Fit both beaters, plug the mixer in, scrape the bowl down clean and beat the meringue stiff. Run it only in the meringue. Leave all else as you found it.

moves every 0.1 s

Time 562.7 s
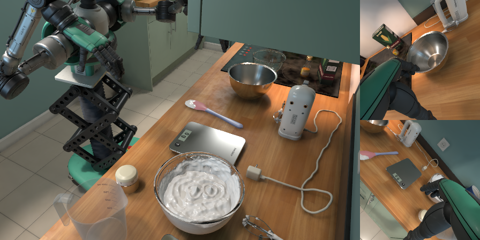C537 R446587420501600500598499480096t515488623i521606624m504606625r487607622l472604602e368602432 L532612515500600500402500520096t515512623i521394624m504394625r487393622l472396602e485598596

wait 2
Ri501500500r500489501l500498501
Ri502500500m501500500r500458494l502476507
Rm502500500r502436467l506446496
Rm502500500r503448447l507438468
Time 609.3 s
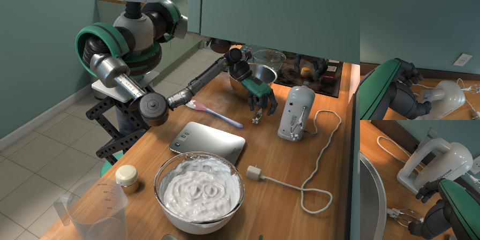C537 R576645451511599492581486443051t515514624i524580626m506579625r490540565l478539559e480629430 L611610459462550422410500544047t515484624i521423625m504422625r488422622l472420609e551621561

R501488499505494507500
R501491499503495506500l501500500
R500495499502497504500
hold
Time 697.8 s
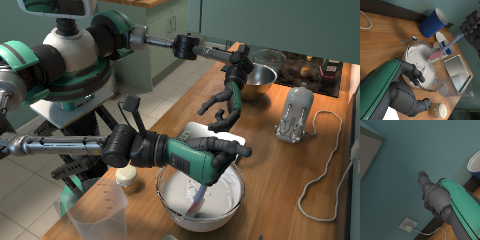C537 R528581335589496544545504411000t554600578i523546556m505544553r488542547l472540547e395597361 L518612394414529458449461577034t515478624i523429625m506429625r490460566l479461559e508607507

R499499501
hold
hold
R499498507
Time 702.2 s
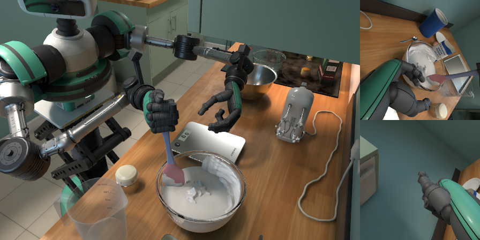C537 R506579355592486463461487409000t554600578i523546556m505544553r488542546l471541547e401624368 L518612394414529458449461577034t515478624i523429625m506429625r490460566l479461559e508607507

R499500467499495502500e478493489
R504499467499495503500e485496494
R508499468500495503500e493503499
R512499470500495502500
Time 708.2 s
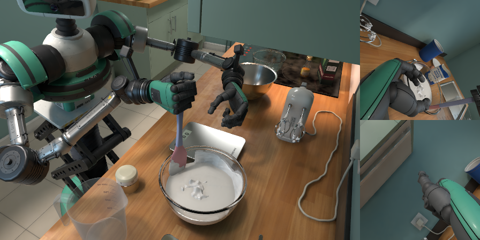C537 R516580386598489516514481403000t554600578i523546556m505544552r488542546l471541544e400631371 L527611395428514432431481570034t515478624i523429625m506429625r490460566l479461559e508617521

R520500514501507502500e530498514 L511498504489490500500
R521500510501507503500 L510498504489491500500
R522500506501506503500 L509499503489491500500
R522500502501506502500 L509500503489490500500
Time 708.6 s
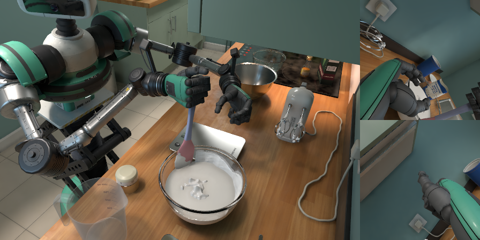C537 R526580389599492507505480402000t554600578i523546556m505544552r488542546l471541544e412630376 L532610396439502421421492561034t515478624i523429625m506429625r490460566l479461559e506624525

R523500499502506502500 L509499503489490500500
R523499497502506502500 L508499503491492500500
R522499496502506501500e520490513 L506499502493494500500
R522500493502506501500e518489512 L504499501
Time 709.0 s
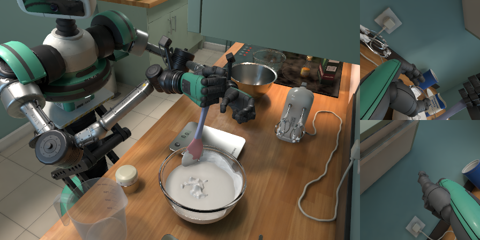C537 R535581387600495499498480402000t554600578i523546556m505544553r488542546l471541544e420627382 L536609397449491415414500551034t515478624i523429625m506429625r490460566l479461559e503631526

R521500491502506501500e517490513 L501500500499499501500
R520500489502506501500e517490513
R519500488502506501500
R516499490502505501500
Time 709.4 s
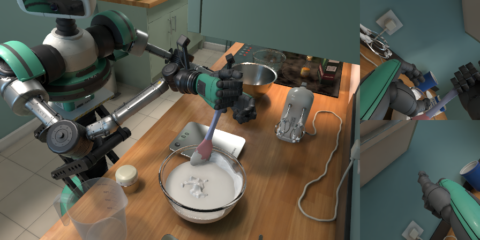C537 R544581382599498490490481402000t554600578i523546556m505545553r488542546l471541544e427622387 L536609397450489414414500551034t515478624i523429625m506429625r490460566l479461559e503631525

R511499492502504500500
R506499496
hold
R500499500
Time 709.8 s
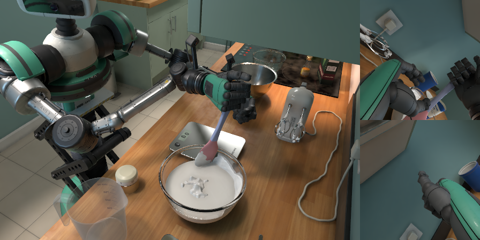C537 R547581380599499487487482402000t554600578i523546556m505545553r488542546l471541544e430620389 L536609397450489414414500551034t515478624i523429625m506429625r490460566l479461559e503631525

hold
hold
hold
R497496494
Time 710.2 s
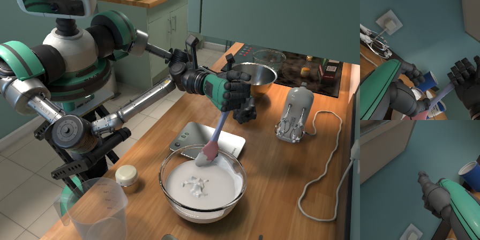C537 R547581380599499487487482402000t554600578i523546556m505545553r488542546l471541544e430620389 L536609397450489414414500551034t515478624i523429625m506429625r490460566l479461559e503631525

R493493487
R489491479500502498500
R486492471500504497500e490498487
R485493466500507495500e490499488
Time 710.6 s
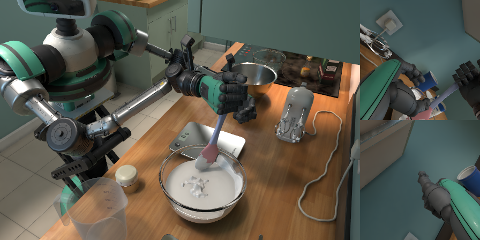C537 R543578371599497484484483403000t554600578i523546556m505545553r488542546l471541544e426620385 L536609397450489414414500551034t515478624i523429625m506429625r490460566l479461559e503631525

R484495463500509493500e491501490
R483497461499510493500e491502492
R483497461499510493500e492501493
R483496461499510492500e494500494
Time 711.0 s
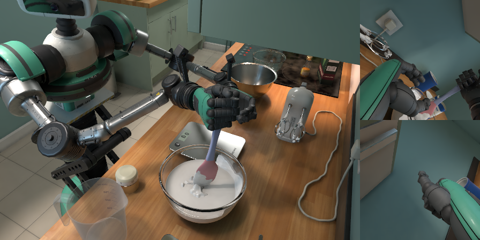C537 R535576354595487471469484406000t554600578i523546556m505545553r488542546l471541544e423621381 L536609397450489414414500551034t515478624i523429625m506429625r490460566l479461559e503631525

R484497461499510492500e495500495
R488498465500508494500
R492500470500505496500
R496503474500503498500
